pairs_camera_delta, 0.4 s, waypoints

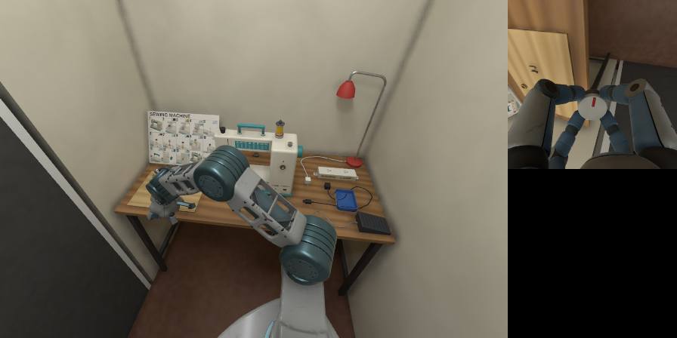R -356 174 877, -29 47 84, -76 42 -50, 37, tips 0 -28 157, 28 0 157, 0 29 157, -29 0 156. Base. Head -24 41. Camera 1546, 0 -75 -66

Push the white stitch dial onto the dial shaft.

position x=+111 y=-39 z=-5 rotation rx=+20.5 ry=-14.4 rz=-17.4 grip=-15 thumb thumb_x=+0 thumb_y=+13 thumb_z=-5 index index_x=-22 index_y=+1 index_z=-10 middle middle_x=+3 middle_y=-23 middle_z=-11 ring ring_x=+21 ring_y=+1 ring_z=-9 | base forward=+0 left=+0 turn_left=+0.0
